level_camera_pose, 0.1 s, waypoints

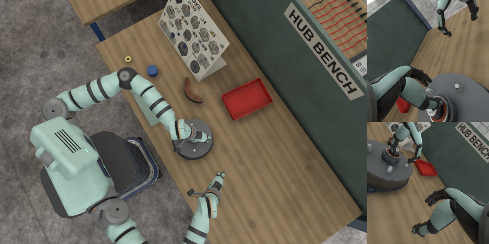R 135 1084 -59, 0 100 0, 63 0 78, 57, tips 13 4 104, 20 73 105, 6 74 106. L 71 1093 127, 0 100 0, -100 0 8, 42, tips 17 -12 105, 20 -66 106, 5 -66 105. Base. Camera 1235, 0 98 19, 100 0 0
R534771235500600500563500578057t500500500i500500500m500500500 L518773282500600500400500508042t500500500i500500500m500500500 B500500500

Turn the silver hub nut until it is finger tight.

R533771235501600500563500577057t500499500m500501500 L515773283500600500400500503044t495502500
